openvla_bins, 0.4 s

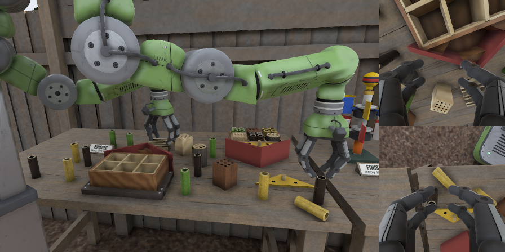R 328 111 587, 2 96 29, -99 -2 16, 22, tips 18 -19 147, 18 19 146, -18 19 146, -18 -19 146. L -100 44 860, 3 95 32, -85 -15 51, 64, tips 18 40 147, 18 -40 147, -18 -39 146, -18 40 147. Base. Camera 404, -2 -96 -29

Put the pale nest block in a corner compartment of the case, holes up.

128 128 128 128 128 128 45 128 128 128 128 128 128 128 128 128 128 128 128 164 110 187 125 161 140 134 128 128 128 128 128 128 128 128 128 128 128 128 128 128 128
